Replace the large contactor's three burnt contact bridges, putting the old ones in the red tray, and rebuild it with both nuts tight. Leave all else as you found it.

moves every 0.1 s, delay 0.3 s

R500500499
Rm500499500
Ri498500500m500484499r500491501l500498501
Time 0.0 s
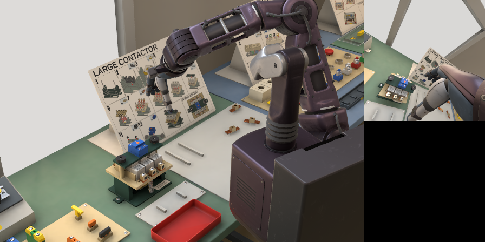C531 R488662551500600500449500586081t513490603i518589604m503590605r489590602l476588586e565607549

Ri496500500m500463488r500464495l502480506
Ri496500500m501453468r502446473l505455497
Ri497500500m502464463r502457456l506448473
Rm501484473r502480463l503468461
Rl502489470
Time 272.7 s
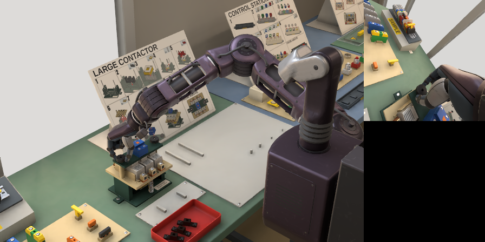C531 R461708555501600500412501547011t513523604i513556605m505538553r491534548l482534543e539642569

R501500498500514500500t501503500i501499500r500499500e493501488
R501499498500471500500t501500500i500502500r500499500e514506529
R501499500499445500500t501497500i500503500
R501499501500440501500t500499500i500499500
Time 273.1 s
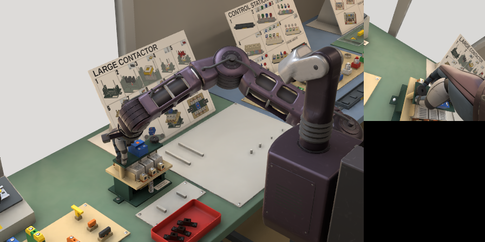C531 R461708555500600500468500595012t512522604i513555605m505538553r492536547l482535543e530645558

R500499499500439501500t499498500i500501500
R500499498500439500500t499498500i500502500
R500500498499442500500t500498500
R500500499499445501500
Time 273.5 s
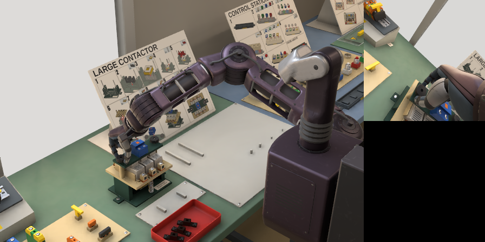C531 R461707555500600500414500551015t513520605i513558606m505538553r492535547l482535543e541649576

R499499499499447501500m500499504r500500503l500500502
R499499499499447501500e490541500
R500499498500445500500t500506500i500494500m500499509r500499508l501498507
R500501498500444500500r500499506
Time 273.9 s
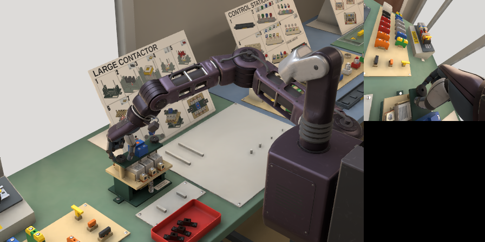C531 R461707555501600500403501476018t513518605i513560606m505538553r492535547l482535543e545661585

R500500498500459501500i500496500e475507474
R500500498500499501500i500499499
R501499499501536500500t500507498i501492498
R502499500501552500500t501514496i502486496m500500498r500500498l500500498
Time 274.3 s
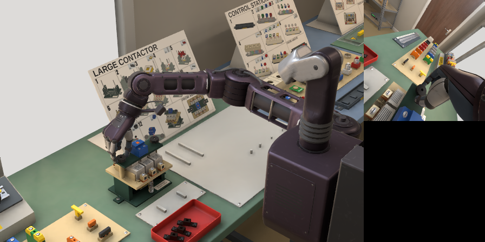C531 R461707555501600500438500422013t513522605i512558606m505536561r492534554l482533549e538671580

R502499499500554500500t503518494i503482494m500500497e522468515
R500499499500554501500t503516495r500500497
R500499499500553501500i502482494m500500497l501500498
R500499498501555500500t504515495m500500497r500500498
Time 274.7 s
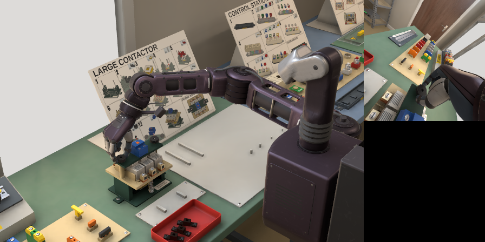C531 R461708555501600500415501448010t512524604i513556606m505536561r492534554l482533549e544664584

R500500498501558500500r500500498l500500498
R500499499501560500500m500500497r500500498l500500498
R500499499501561501500
R500499499501561500500i503484495m500500497r500500498l500500498e470495456
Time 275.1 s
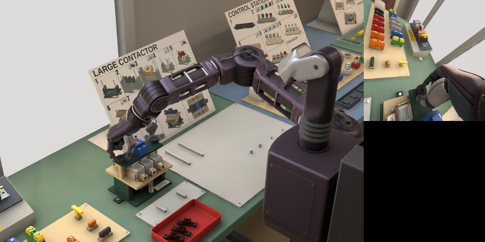C531 R461708554501600499401501510010t512524604i513555605m505536558r492534552l483533547e544653581

R500500499501561499500e470487441
R500500499501532499500t502508498i501493498m500500499
R500499498501487500500t500501500i499501500m500500502r500500501l500500501e506498509
R501499500499453500500t501498500i499502500m500500502e524508546
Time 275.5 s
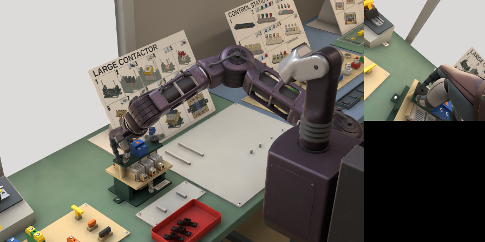C531 R461708554500600499440501580010t512523604i513554605m505536555r492533550l482533545e534649567

R501499501499440501500
R500500500500440501500t500498500
R500500498500439500500t500498500i501502500
R500499498500441500500i500502500e520521529
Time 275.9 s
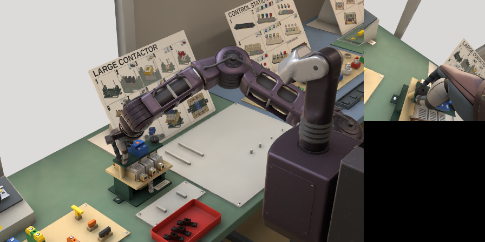C531 R461708554501600499432501574014t513521604i512557605m505536556r492533550l482533545e537648571

R500499499499444501500t500499500i500501500
R500499500499446501500
R499500500500447500500m500500502r500500502l500500501e493542504
R499500499500447500500t500505500i500495500m500500507r500500505l500500505
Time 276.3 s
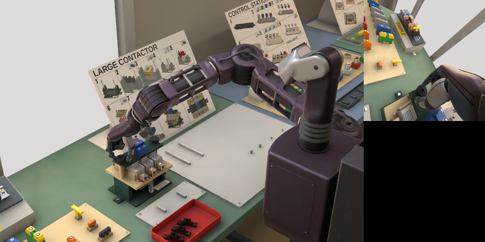C531 R461707554501600500400501501016t513519604i513559605m505536556r492533550l482533545e545656583

R500501498500445500500
R500500498500447501500i500494500
R501500498500482501500t500504500i501499499e491501490
R501499499501524500500t500504499i501492498
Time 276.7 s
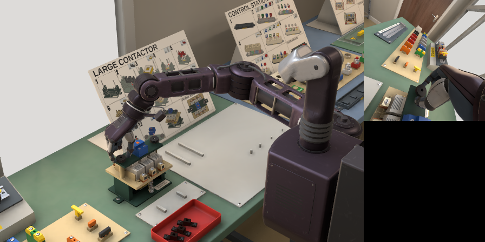C531 R461707555501600500425501434013t513521604i512558606m505536560r492533553l482533548e539671581

R502499500501549500500t501513497i502489497m500500498r500501498l500500498
R502499499500553501500t502512496i502486496m500500497r500500497l501500498e524471519
R501500499500553501500t503513496i502484495
R501500499500553500500t503514496i502483495m500500497r500500498l501500498
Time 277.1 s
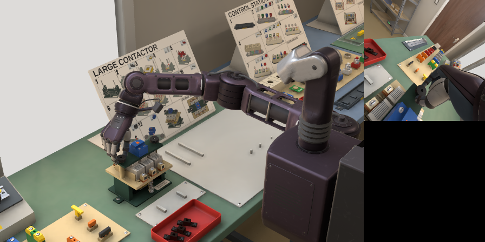C531 R461708554501600500431501428011t512523604i513557605m505536563r492533555l482533550e541668583

R500499498500554500500t503514496m500500497r500500498e496470487
R500499499501557500500r500500498l500500498
R500499499501560501500m500500497r500500498l500500498
R500499499501561501500e474482462
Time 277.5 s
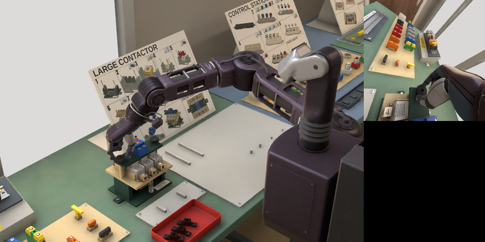C531 R461708554501600499400501492010t512524604i512556605m506537559r492534552l483533547e545655582

R500499499501561501500m500500497r500500498l500500498
R500500499502561499500e469490446
R500500499502548499500t502510497i502489497e476486447
R500499498502506500500t500503499i500498499m500500501r500500501l500500501e496493488
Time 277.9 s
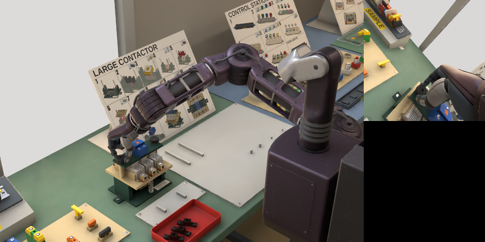C531 R461708554500600498426501567010t513524604i512555605m506537556r492533550l482533545e535648569

R500499499500465501500t500499500i500502500e517506534
R500499501499443501500t500496500i500503500
R501499501500440501500t500498500i500501500
R500499499500439501500t499497500i500502500
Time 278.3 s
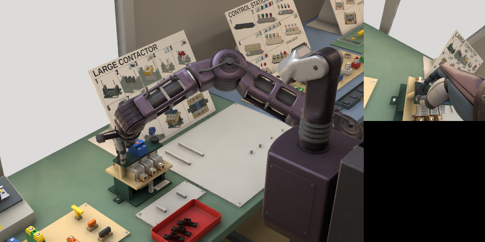C531 R461708554501600500456500590011t512524604i512557605m506537555r492533549l482533545e533647564

R500499498500440501500t500499500i500502500m500500501
R500499500500443501500m500500502r500500501l500500501
R500499500500447501500m500500504r500500503
R499499499500448501500t500499500m500500505l500500501
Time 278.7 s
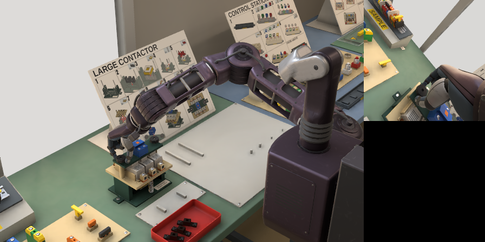C531 R461708554501600499404501528016t513520604i512559605m506537555r492533550l482533545e543653580

R499500499500448501500i500499500r499500503l500500501
R500500499500446500500t500504501i500494500m500500503r499501503l500499504
R500501499500443500500
R500500498500452501500i500494500e469503466
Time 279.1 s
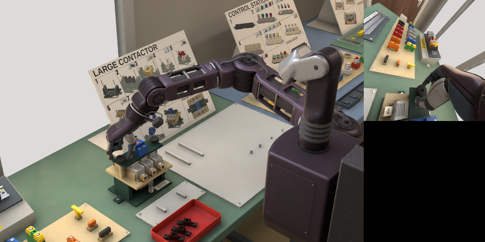C531 R461707554500600500410500457017t513519604i512561605m506536560r492533552l482533546e544666584

R501500497500473501500t500505500i501499500r500500501
R501498499t500507498i501493498l501501500
Rt501514496i502487496m500500498r500500498l501501498
R500499500501500500500t502517494i503482494m500500497
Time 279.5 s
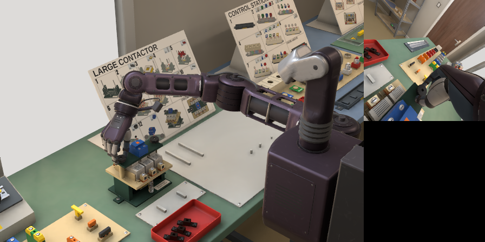C531 R461708554500600499458499409013t513522605i512557606m506536562r491534555l482532550e533670574

hold
Rt502516495i503482494m500500497r500500498l500500498
R500499499500503500500i502482494m500500497r500500498
R500499499500520500500r500500498l500500498e515493518
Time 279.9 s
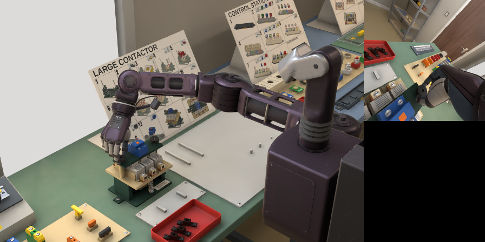C531 R461708554500600500461500408010t512524604i513555605m506536560r491534554l482533548e533670573

R501499500501541500500t502517495m500500497r500500498l500500498
R502499500500553500500
R501499499500554501500m500500498r500500498l500501498e525464516
R501499499500553501500
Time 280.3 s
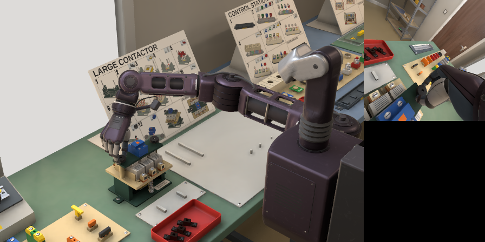C531 R461708554501600500445500416010t513523605i513555605m506536557r491534552l482533546e538667580

R501499499500551500500m500501498r500501498l500501498e505448485
R501500499500550500500e497458478
R501500499500552500500e490474476
R500499499500556500500r500501499l500501499
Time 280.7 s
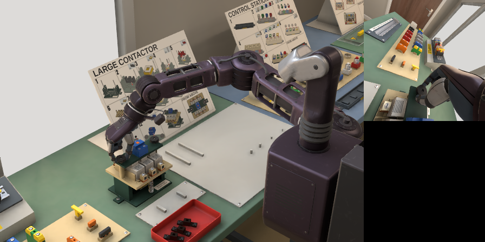C531 R461708554500600500403500474010t513524605i513555605m506536554r492534549l482534544e545651581

R500499499500559500500
R500499498501560500500e472505467
R500500499501560500500t501515495i502484495r500501499e469518468
R500500499501556500500t502513496i502487496e471508456
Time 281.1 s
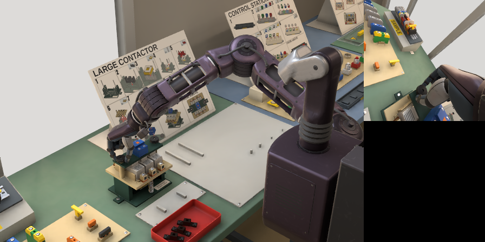C531 R461708554501600499407501536010t513524605i513555605m506537553r492535548l482535543e542644574

R501500498501519500500t501505499i501495499e490499481
R501499498500475500500t501500500i500502500r500499501e512505525
R501499500499447500500t501497500i500503500
R501499501499440500500t500499500i501500500
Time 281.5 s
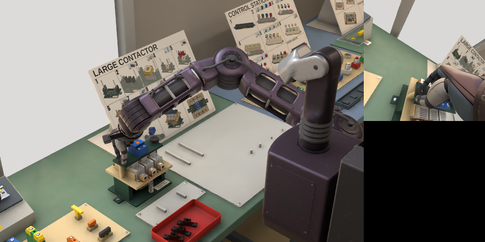C531 R461708554500600499462501592011t512523605i513554605m506537553r492536547l481536543e530646559

R500499499500439500500t499498500i500502500
R500499498500439501500t499497500i500503500
R500499499499442501500
R500499499499446501500t500498500i500501500m500499504r500499503l500500502
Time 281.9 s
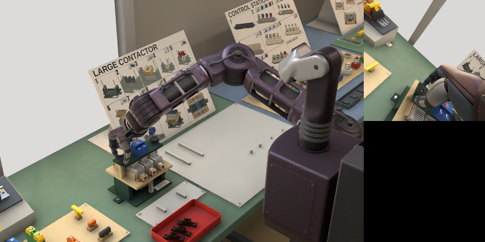C531 R461708554501600500421501562015t513520605i513558606m506537553r492535548l481536543e537648572

R499499499499448501500m500499506l500499503
R499499499499448500500m500499506l501498505e492539501
R500499499500447500500t500506500i500494500m499500506r500500505l501498506
R500500499500444500500
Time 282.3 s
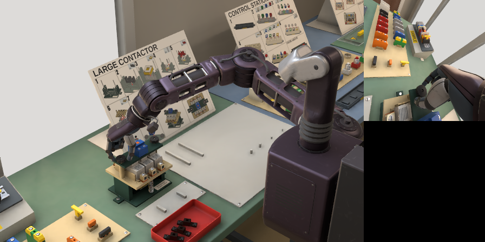C531 R461708554500600500402501478018t512518605i513560606m506537555r492534549l481535544e545661585

R500500498500452501500t500506500i500494500r500500504
R500500498500490501500t500503500i500498500e494499494
R501500499501530500500t500507498i501492498r500499500
R503499500501551500500t501515496i502488496m500500498r500500497l500500498
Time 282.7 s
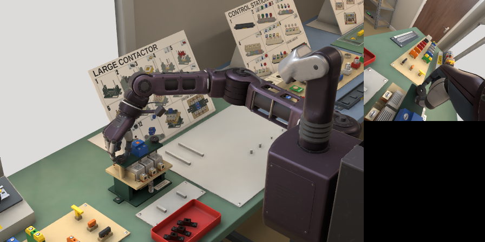C531 R461707555501600499442500419013t513522605i512557606m505536562r492534555l482533550e535672577

R502499499500554501500t503518494i503483494m500500497
R501500498500553501500i503482494e513463505
R501499497500553500500t505516495i503481494m500500497r500500498l501500498
R501499497501554500500i502482494r500500498e494469485
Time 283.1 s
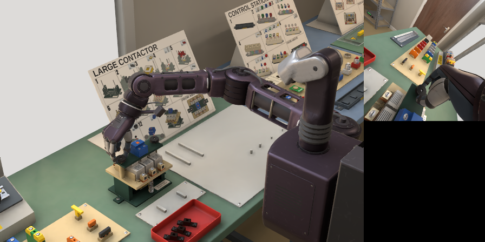C531 R461708555501600500416501445010t510524604i513556606m505536561r492534554l482533549e544665584

R500499497501557500500m500500497r500500498l501500498
R499499497501560501500
R499499497501561501500t506516495m500500497r500500498l500500498e473483460
R499499498501561501500
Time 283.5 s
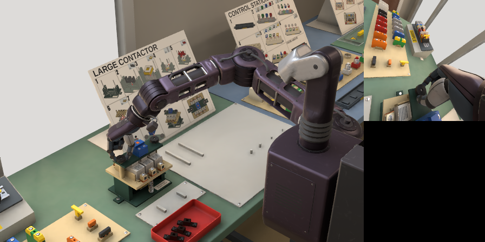C531 R461708555501600499401501516009t510525604i513555606m505536558r492534551l483533547e543653580

R499500498502560499500e469488443
R499500498501540500500t503510498i501490498e479486453
R498499497501497500500t500501500i500499500m500500501r500500501l500500501e501496498
R499499499500459501500t500498500i500502500e519508539
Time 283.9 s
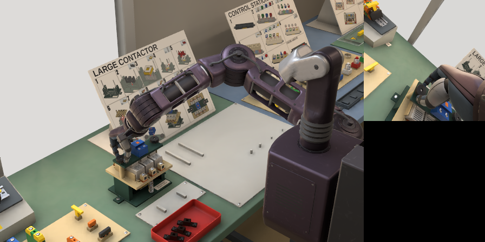C531 R461708555500600498445501584010t511524604i513555605m505536554r492534549l482533545e532648563

R499499500500442501500t500496500i500502499
R499499499500438501500t501500500i500499500
R500499498500439501500t500499500i500501500
R501499499500441501500t500498500i500502500m500500502r500500501l500500501
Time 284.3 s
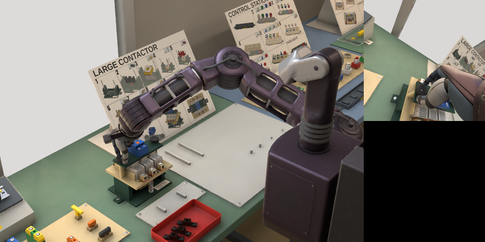C531 R461708554501600499436501577013t511522604i512558606m505536555r492534550l482533546e536648570

R500499500500443501500t500498500
R499499500500446501500
R499499499500448501500t501499500m500500502r500500502l500500501
R500500499500447500500t502504500i500495500m500500506r499500504l500499503
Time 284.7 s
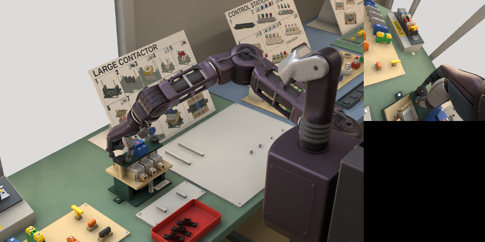C531 R461708554501600500400501504016t511520604i512559606m505536556r492534551l482533546e545657583

R500500499500445500500t502506500i501494500m500500505
R500501499500444500500t501505500i500494500r500500503
R500500498500474501500t500504500i500499499
R500500498501516501500t500504499i501493498e511494512
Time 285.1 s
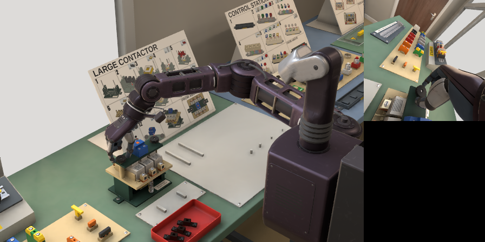C531 R461707554501600500423501437014t512521604i512558606m505536560r492533554l482533548e540670582

R501499500501546500500t501512497i502488497m500500498r500500498l501501499
R502500499500554500500t502517495i503483495m500500497l501500498
R501500499500553501500r500500497e518465510
R501500498500553501500t503516495i502482494m500500497l501500498
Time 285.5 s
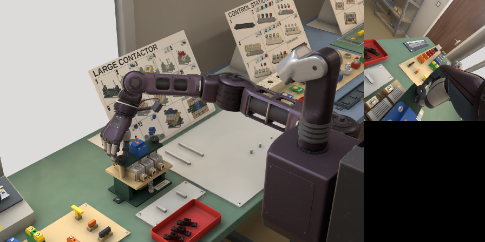C531 R460708554501600500433501426011t512522605i513555605m505536562r492533556l482532550e541669582

R501500498500554500500t504516495r500500498l501500498
R500500498500556500500i502483494m500500497r500500498e489474480
R500500499501559500500r500500498l500500498
R500500499502561500500e474485464
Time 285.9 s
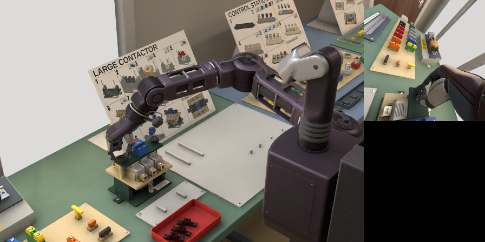C531 R461708554500600500402500481009t511524604i513555605m505536559r492533553l483532547e545658584

R500500499502561500500m500500498r500500498l500500498
R500500498501560499500e469492450
R500500498501553499500t503512496i502487496e473485443
R500500498501514500500t501504499i500496499m500500501l500500501e493489479
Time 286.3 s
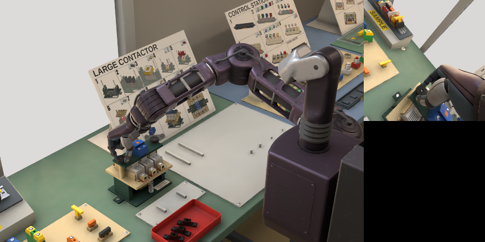C531 R461708554500600499423501564010t512524604i513555605m505536556r492533551l483533545e536649570

R500499498501472501500t500499500i500501500r500500501e513504526
R500500500500446501500t500496500i500502500
R500499501500440500500t500498500i501499500
R500499499501439500500t500497500i501501500
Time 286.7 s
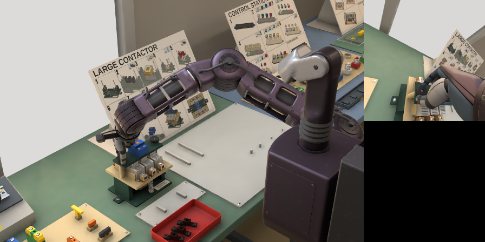C531 R461708554501600499464501593010t511524604i513556605m505536555r492533549l483533544e530645558

R500499499500440501500i500502500
R500499500500443501500
R500499501500446501500m500500502r500500502l500500501
R500499499500447501500m500500504r500500503
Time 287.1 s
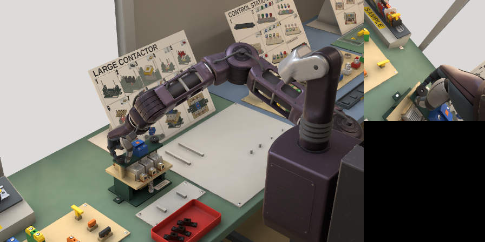C531 R461708554501600500405501532015t512520604i513558606m505536556r492533550l482533545e543653580

R500500499500448501500m500500505l500500501
R500500499500446500500t501505500i500494500m500500505r499501504l500500504
R500500499500444500500
R500500498500449500500i500494500e467506464
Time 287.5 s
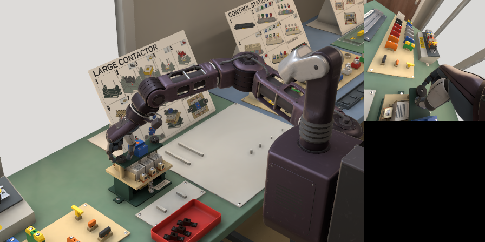C531 R461708554501600500408500460017t512519604i513560606m505536559r492533552l482533546e544665584

R500500497500468501500t500499500i500496499
R500498499501488501500t500507498i501490497m500500499r500500499
R501499500t500514496i502486496m500500497r500500497l501500498
Rt500513497i501490497
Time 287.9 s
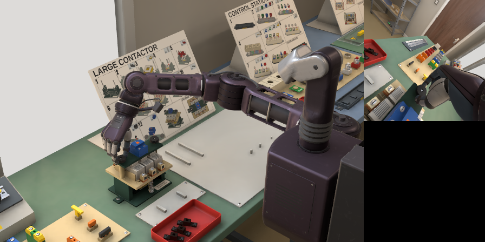C531 R461708554501600499456500410013t513522605i512557606m505536562r491534556l482533550e533670574

R501499500500501500500t500508498i501493498m500500497
R500499500501516500500t501512497i502488496m500500497r500500498l500500498e515493516
R500500500501538500500t501513497i502486496r500500498
R501499500500552500500t501514496m500500497r500500498l500500498e532475531
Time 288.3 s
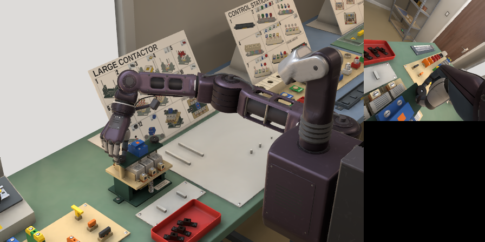C531 R461708554500600500460500408011t513523604i512555605m505536560r491534553l483533548e533670573

R501499500499554501500t501517495i503484495r500500498l501501498
R500500499500553501500t502520493i504479492m500500497r500500498
R500499499500551501500t502523492i504476491r500500498l500501498e507451489
R500499499500550500500t502525490i503474489r500501498
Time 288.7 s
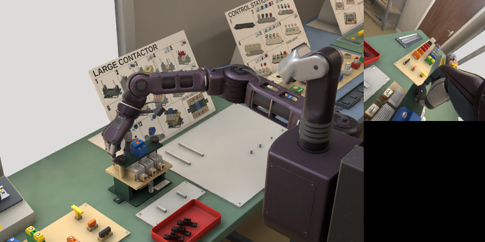C531 R461708554501600501427501432011t513523604i512555605m506536557r492534552l482533546e541665582

R501500499500551500500t503525490i503475489m500501499r500501498e491469475
R501500499500555500500t503517494i502483494m500501499r500501498l500501499
R500500500500558500500t504513497i501486496m500501499
R500499500500561500500t504515496i501485495m500501499r500501499e473504468
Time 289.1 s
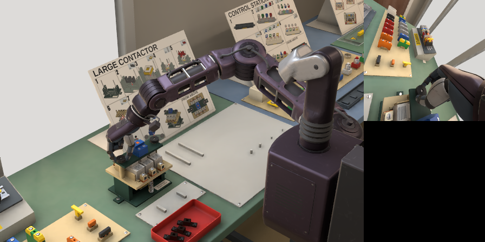C531 R461708554501600500400501505010t511523604i514554605m506536554r492534549l482534544e543645576

R500499500500562501500t504514496i501487496e470520472
R501501500500560500500t504513497i501489497e470511458
R501500499501527500500t504506499i501495499
R499499497501483500500t502500500i500502500r500499500e508504516
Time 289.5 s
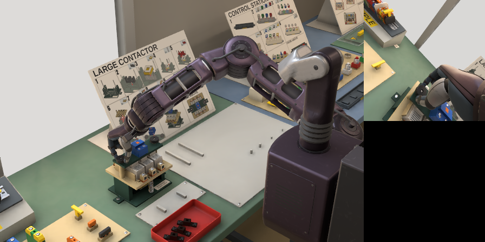C531 R461708554501600500426501567012t511522604i514554605m506538553r492535547l482535543e537643567

R499500499499451500500t503497500i500503500
R500500500499440500500t502499500i501500500
R501499499500439500500t501498500i501501500
R501499497499439500500t500497500i500503500
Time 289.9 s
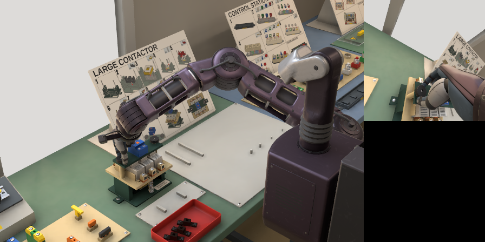C531 R461708554501600500447500585013t509521604i513556606m506538552r492535547l482535543e534647567

R501500498499441501500i500503500
R500500500499444501500
R499499500499446501500
R499499499499446500500t501501500m500499504r500500503l500499503e493542503
